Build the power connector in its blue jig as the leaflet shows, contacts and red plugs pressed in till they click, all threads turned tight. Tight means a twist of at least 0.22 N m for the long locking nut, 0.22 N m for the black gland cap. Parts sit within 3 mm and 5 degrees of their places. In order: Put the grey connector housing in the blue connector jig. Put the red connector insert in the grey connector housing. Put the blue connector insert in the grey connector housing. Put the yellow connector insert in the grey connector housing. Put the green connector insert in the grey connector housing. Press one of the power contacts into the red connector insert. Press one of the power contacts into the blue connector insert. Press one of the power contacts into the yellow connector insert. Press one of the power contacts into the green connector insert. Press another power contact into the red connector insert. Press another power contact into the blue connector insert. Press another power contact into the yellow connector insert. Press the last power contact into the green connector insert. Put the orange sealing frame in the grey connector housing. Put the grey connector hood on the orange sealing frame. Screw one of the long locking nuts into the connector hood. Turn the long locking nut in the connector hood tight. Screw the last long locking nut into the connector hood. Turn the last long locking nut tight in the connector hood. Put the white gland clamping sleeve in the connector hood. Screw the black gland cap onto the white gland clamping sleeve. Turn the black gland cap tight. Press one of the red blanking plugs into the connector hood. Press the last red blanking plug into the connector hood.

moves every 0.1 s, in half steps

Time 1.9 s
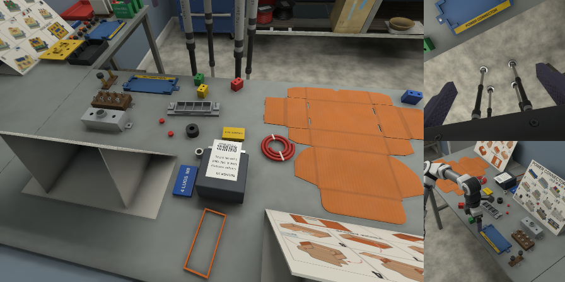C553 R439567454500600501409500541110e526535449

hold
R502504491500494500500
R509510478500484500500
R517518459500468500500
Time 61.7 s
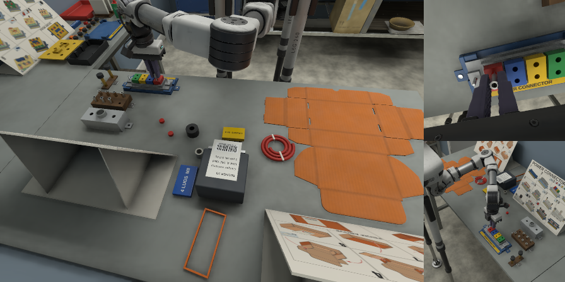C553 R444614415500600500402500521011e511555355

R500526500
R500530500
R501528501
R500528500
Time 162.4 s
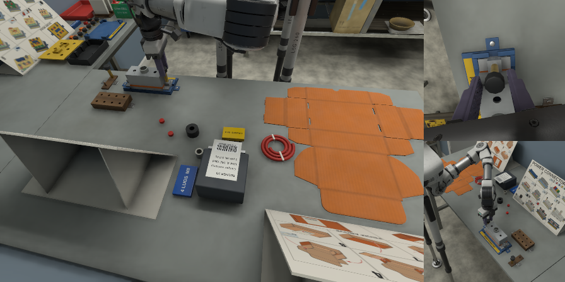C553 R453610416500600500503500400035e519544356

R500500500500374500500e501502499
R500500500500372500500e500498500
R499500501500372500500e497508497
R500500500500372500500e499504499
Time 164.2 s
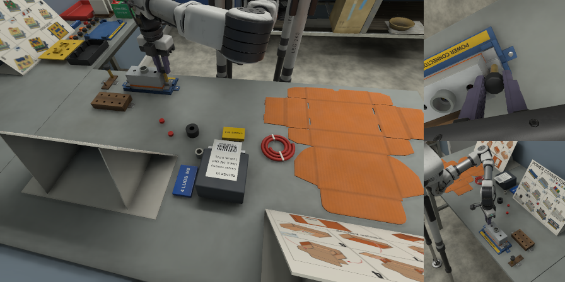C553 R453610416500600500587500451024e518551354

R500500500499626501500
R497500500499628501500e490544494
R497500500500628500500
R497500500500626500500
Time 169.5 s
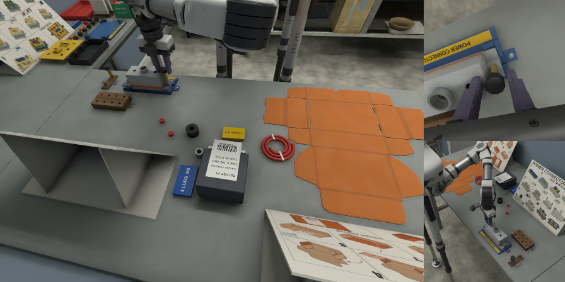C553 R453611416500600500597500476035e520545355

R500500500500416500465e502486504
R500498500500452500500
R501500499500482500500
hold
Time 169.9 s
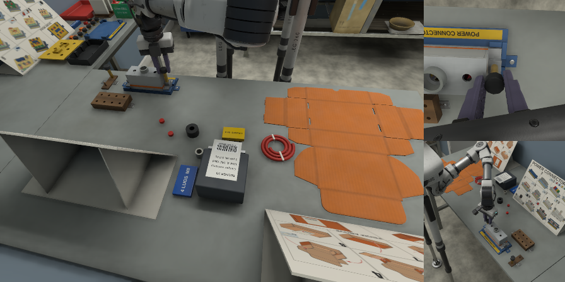C553 R452610416500600500600500506024e520543356

hold
R500500500500500500500
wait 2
R500500500500530500500e497518495
R500500500500564500500
R500500500500598500500
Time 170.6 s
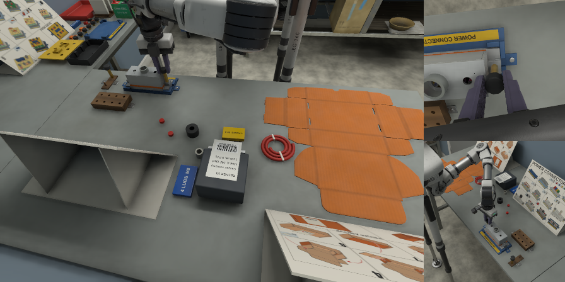C553 R453610416500600500599500485024e519546355

R500500500500616500500
R500500500500624500500e491542492
R499500499500626500500
R497500500499626501500
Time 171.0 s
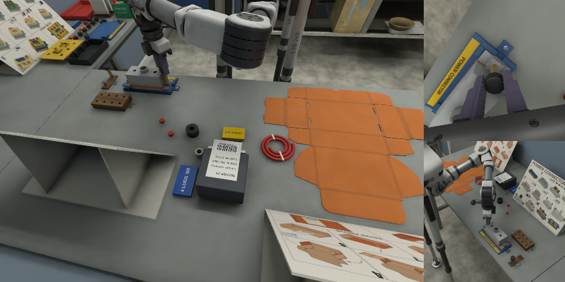C553 R453611416500600500555500417024e518554353

R497500500499628501500e488542495
R497500500499628501500
R497500500500628500500
R499500501499626501500
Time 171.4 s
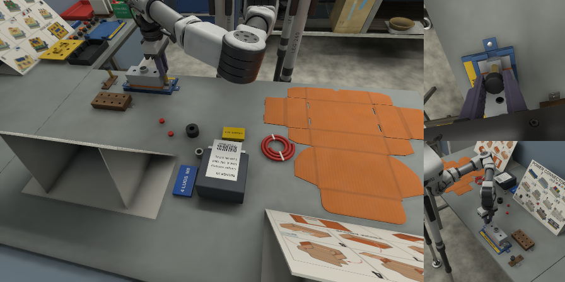C553 R453611416500600500470500405024e516561352

R499500501499626501500
R499500501500628500500e496516499
R499500501500628500500e501500499
R500500500499628501500
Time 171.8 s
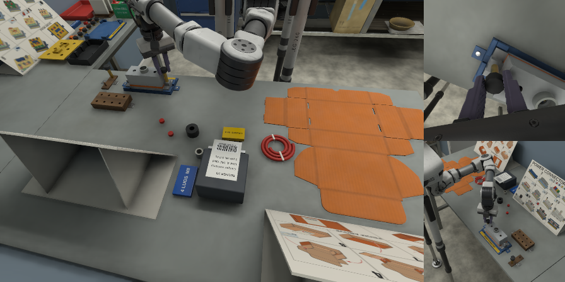C553 R453611416501600500407501463024e515565352

R500500500499626501500
R500500500500626500500e503492500
R500500500500628500500
R500500500499628501500
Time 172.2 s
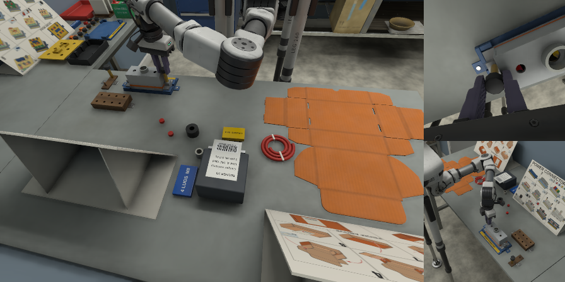C553 R452611416501600500413500549024e515564352

R500500500499628501500e500502500
R501500501500628500500e504490498
R501500501500626500500
R500500500500612500500
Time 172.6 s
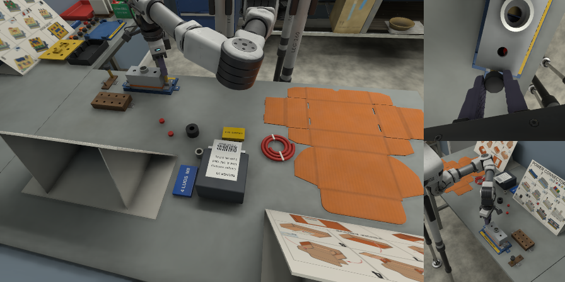C553 R453611416500600500481500598025e515565352

R497500500500590500500
R499500501500554500500
hold
hold
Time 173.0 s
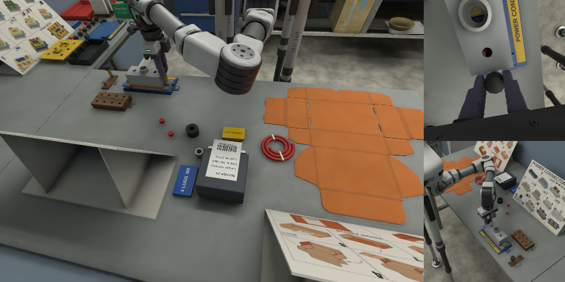C553 R452611416500600500522500598024e515568352

R500500500500504500500
hold
hold
R500500500500502500511
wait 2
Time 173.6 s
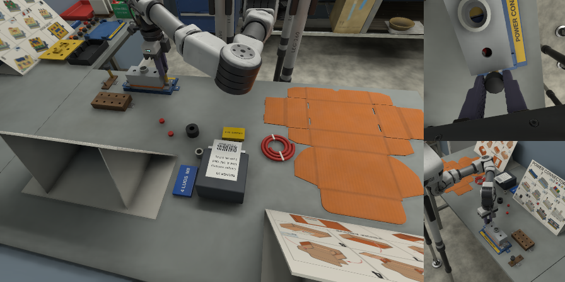C553 R452611416500600500522500597024e515568352

hold
hold
hold
R500498500
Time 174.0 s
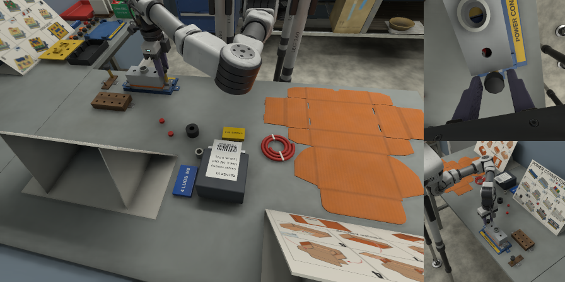C553 R452611416500600500523500597035e515568352

R500484500
R500470500500500500507e503466503
R492468503500494500500e498456506
R479476508500484500500e482466511
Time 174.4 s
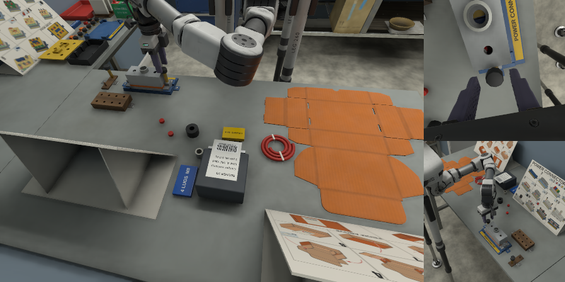C553 R451605417500600500520500598042e515562353

R459490517500470500500
R440498522500458500500
R421500529500444500500
R406500534500434500500
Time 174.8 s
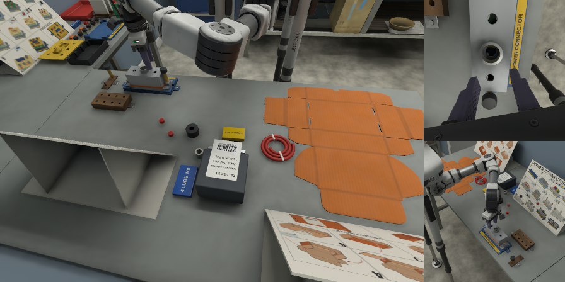C553 R438605421500600500488500599042e504558357

R397500538500428500500
R396500539500426500500
R397500538501424501500
R396500539501424501500
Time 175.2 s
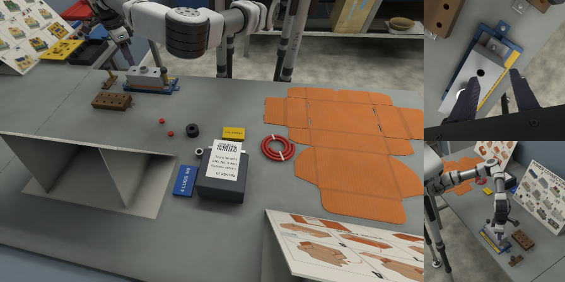C553 R417605428500600500440500580042e487554368

R396500539500426500500
R399502539500428500500
R404502536499432501500
R414502531499438501500
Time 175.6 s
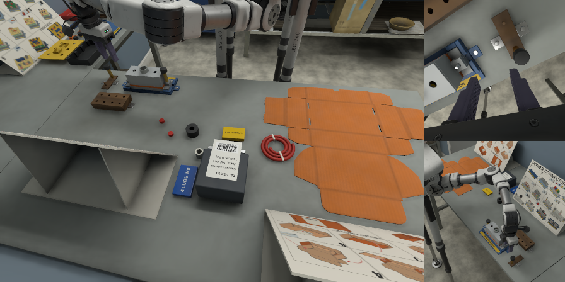C553 R397605435501600500409501541042e473552383

R433502524499452501500
R454506516501466501500
R474514509501480501500
R489522504
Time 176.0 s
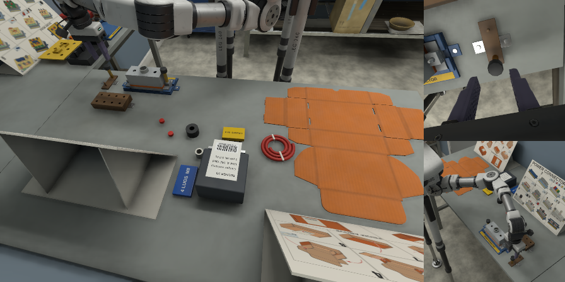C553 R388606438500600500402500521042e466553392

R496518502
hold
R500500500
hold
R500502500
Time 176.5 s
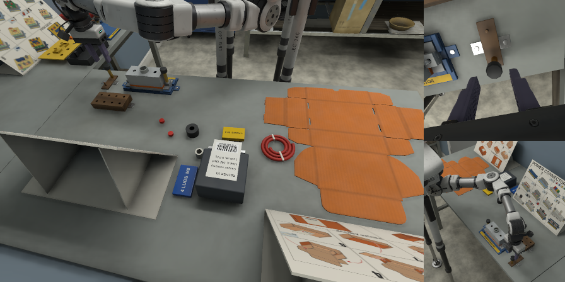C553 R388608438500600500402500521042e466554392

R500518500
R501534499499498501500
R500542497
R499538499
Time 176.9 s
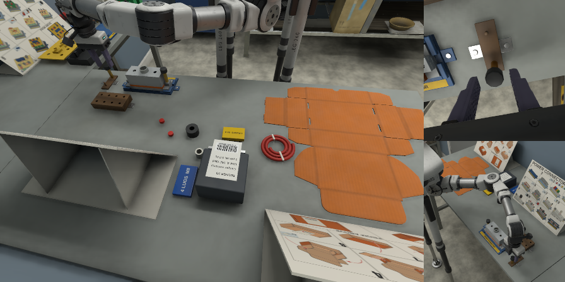C553 R388614438499600500402499520042e466557391

R500524500
hold
hold
R500500500500500500460
R500500500500500500460
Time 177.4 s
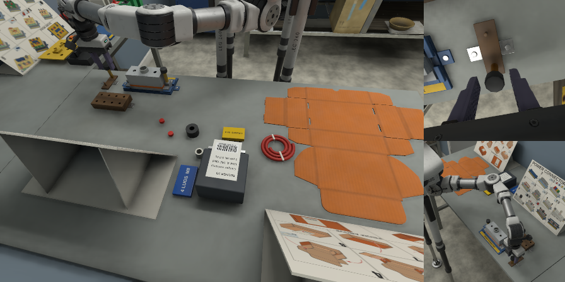C553 R388616438499600500402499520042e466558391

R500500500500500500460
R500500500500500500464
hold
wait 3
R500480500
